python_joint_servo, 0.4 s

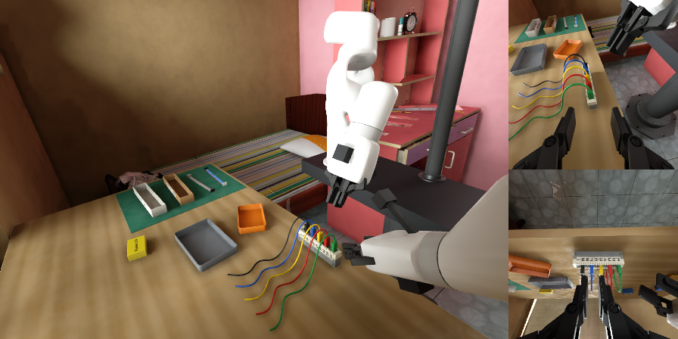R joints 79 16 -31 119 -29 29 -110, 470 80 124, 51 4 -86, -7 100 0, 14. L joints 115 -40 -117 120 30 53 -125, 539 222 97, -3 -86 -52, -99 10 -9, 50. Camera 893 494 471, -40 -82 -41, -87 48 -9
right.servo_j([1.376, 0.273, -0.538, 2.079, -0.511, 0.504, -1.923])
right.gripper.move(0.014)
left.servo_j([2.009, -0.700, -2.049, 2.099, 0.516, 0.925, -2.186])
left.gripper.move(0.050)

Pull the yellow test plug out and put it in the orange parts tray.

right.servo_j([1.386, 0.391, -0.568, 2.029, -0.591, 0.412, -1.825])
left.servo_j([1.985, -0.799, -2.046, 2.180, 0.643, 0.773, -2.185])
